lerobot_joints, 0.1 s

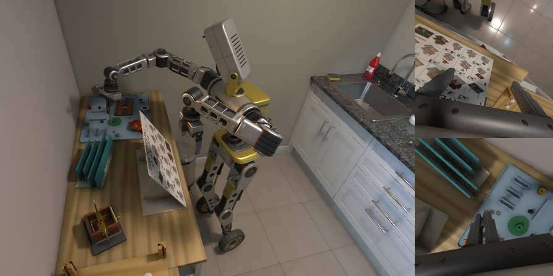R joints 110 52 -116 70 -71 70 -14, 570 -364 190, 23 12 -97, 47 -88 0, 7. L joints 132 45 -102 108 -56 99 -117, 364 174 345, 0 0 -100, 0 100 0, 110. Torso joints 476. Base. Camera 732 857 1047, -41 -63 -66, -87 48 8
{"right_j1.pos": 110.3, "right_j2.pos": 51.6, "right_j3.pos": -116.1, "right_j4.pos": 69.9, "right_j5.pos": -71.1, "right_j6.pos": 70.4, "right_j7.pos": -14.0, "right_grip.pos": 6, "left_j1.pos": 132.2, "left_j2.pos": 44.8, "left_j3.pos": -101.6, "left_j4.pos": 107.9, "left_j5.pos": -56.2, "left_j6.pos": 98.8, "left_j7.pos": -117.3, "left_grip.pos": 100, "t1.pos": 475.9, "forward.pos": 0.0, "left.pos": 0.0, "turn_left.pos": 0.0}

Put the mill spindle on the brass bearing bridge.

{"right_j1.pos": 112.7, "right_j2.pos": 51.0, "right_j3.pos": -114.9, "right_j4.pos": 68.6, "right_j5.pos": -70.6, "right_j6.pos": 74.2, "right_j7.pos": -14.3, "right_grip.pos": 0, "left_j1.pos": 132.2, "left_j2.pos": 44.8, "left_j3.pos": -101.6, "left_j4.pos": 107.9, "left_j5.pos": -56.2, "left_j6.pos": 98.8, "left_j7.pos": -117.3, "left_grip.pos": 100, "t1.pos": 475.8, "forward.pos": 0.0, "left.pos": 0.0, "turn_left.pos": 0.0}
